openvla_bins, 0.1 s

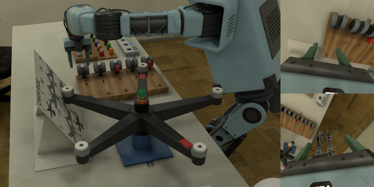R 140 -587 1652, 0 86 52, 52 -44 73, 110. L -270 -133 1562, 1 86 51, 96 -16 25, 62. Base. Camera 803, 0 -86 -52

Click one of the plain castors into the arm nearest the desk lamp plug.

128 128 128 128 128 128 255 128 124 144 128 128 128 143 128 128 128
